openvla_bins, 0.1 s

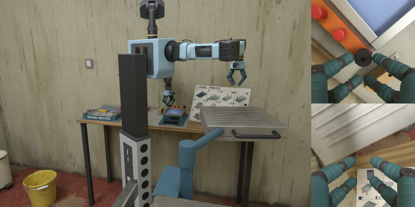R 486 -123 1309, 2 97 25, -85 -12 51, 21, tips 19 -18 131, 19 18 131, -19 18 131, -19 -18 131. L 113 8 1911, 2 97 25, -86 14 -49, 26, tips 19 21 129, 19 -21 131, -19 -9 127, -19 8 127. Base. Camera 1426, -2 -97 -25

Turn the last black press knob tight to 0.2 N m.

128 128 128 128 128 128 46 128 128 128 128 128 128 128 128 128 128 128 128 126 129 125 128 87 118 66 128 128 128 128 128 128 128 128 128 128 128 128 128 128 128
